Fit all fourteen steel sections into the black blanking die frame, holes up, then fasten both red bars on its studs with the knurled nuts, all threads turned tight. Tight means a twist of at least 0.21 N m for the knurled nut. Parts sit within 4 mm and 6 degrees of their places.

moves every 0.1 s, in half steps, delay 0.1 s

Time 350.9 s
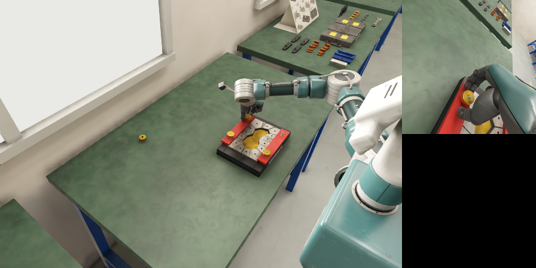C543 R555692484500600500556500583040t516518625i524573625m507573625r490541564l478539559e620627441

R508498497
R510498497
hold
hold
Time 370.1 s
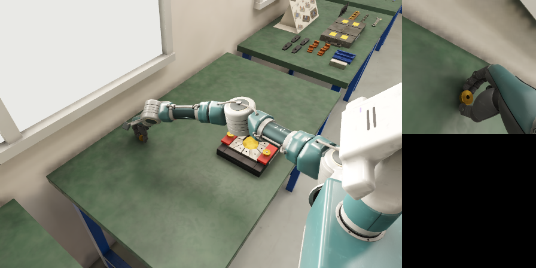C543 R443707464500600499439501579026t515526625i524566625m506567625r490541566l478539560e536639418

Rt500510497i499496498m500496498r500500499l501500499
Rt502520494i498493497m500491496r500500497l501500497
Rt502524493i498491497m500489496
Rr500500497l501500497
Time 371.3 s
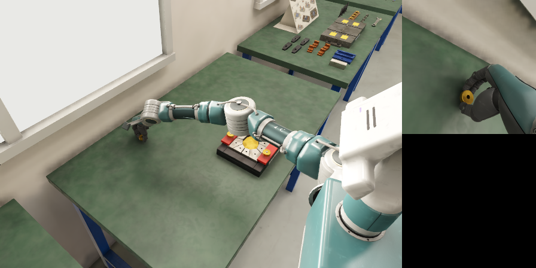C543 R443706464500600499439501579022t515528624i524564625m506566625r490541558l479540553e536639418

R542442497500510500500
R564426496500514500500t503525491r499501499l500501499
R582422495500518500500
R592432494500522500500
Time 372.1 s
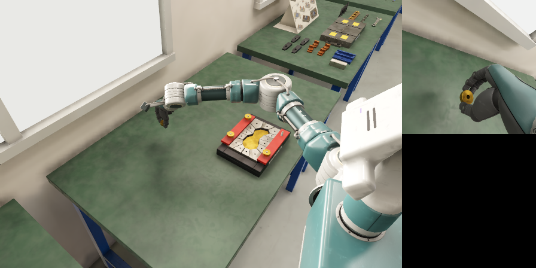C543 R470684463499600500458499591021t516528624i524564625m506566625r490542556l478541551e564626433

R598500494498522498500
R600500494500522498500
R600500494500524498500
R598500494500524498500
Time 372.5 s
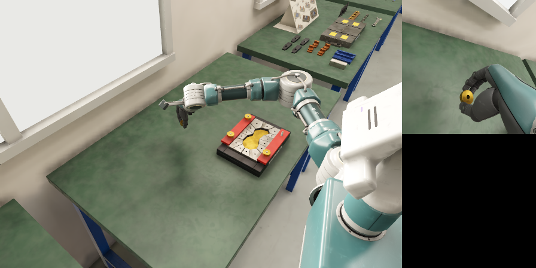C543 R490684462500600500473500596021t516528624i524564625m506566625r490542556l478541551e581625436

R598498496500522500500
R598498496500522500500
R598498494498524498500
R598500494498524498500
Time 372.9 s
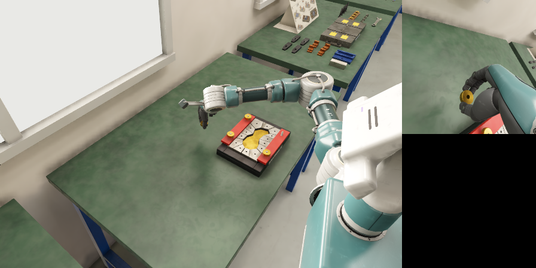C543 R511684462499600500490500599021t516528624i524564625m506566625r490542556l478541551e597625435

R598500494500522498500
R598498494500522500500
R596496494500522500500
R598498496500524498500
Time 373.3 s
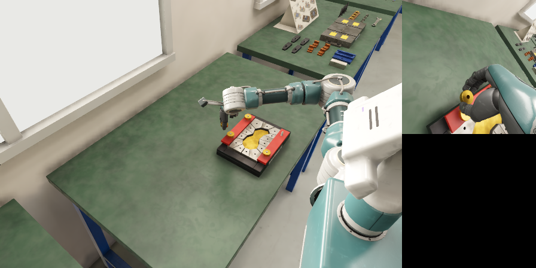C543 R531684461500600500506500600021t516528624i524564625m506566625r490542556l478541551e612625431

R598500496500524498500
R598498494500524500500
R598498494500522500500
R596498494498522498500
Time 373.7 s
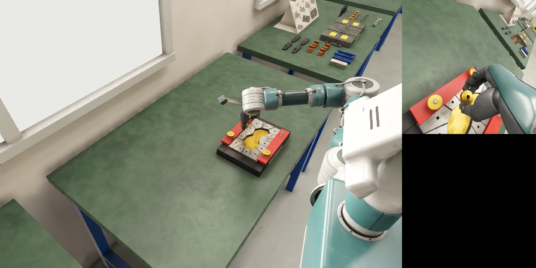C543 R551684461500600500523500597021t516528624i524564625m506566625r490542556l478541551e627624425

R596498494498522498500
R596498494500522500500
R596498494500522500500
R588500494500522500500
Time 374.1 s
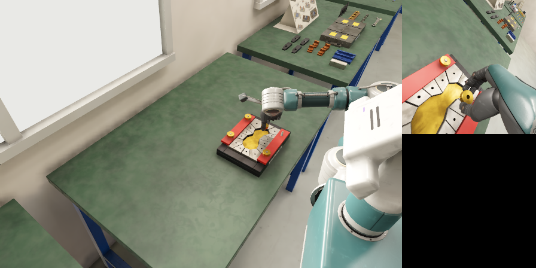C543 R571684460500600499538501593021t516528624i524564625m506566625r490542556l478541551e641621415

R574502495500518498500
R550504497500512498500
R530504498500508498500
R514502499
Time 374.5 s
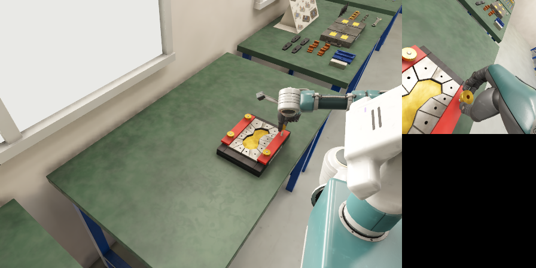C543 R586685459500600499549501587021t516528624i524564625m506566625r490542556l478541551e649619407

R504500498
Re509552491
Re509552491
Re509552491
Re509552491
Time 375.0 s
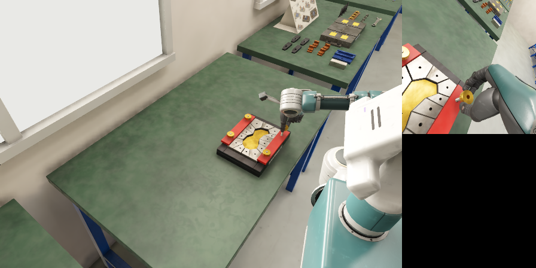C543 R588685459500600499551500586021t516528624i524564625m506566625r490542556l478541551e650618406

R498500500
R496500500
Rt502524492r500501499e508552494
Re509552491
hold
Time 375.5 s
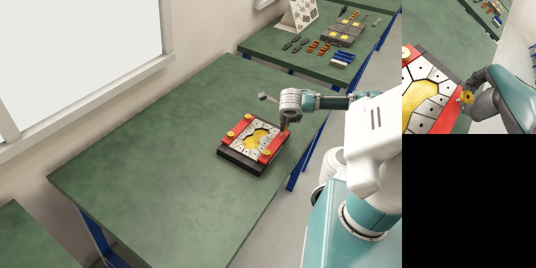C543 R588685459500600499551500586021t515528624i524564625m506566625r490543556l478541551e650618406

hold
R498504498500500502500
R498512498
R500512498
R500510498
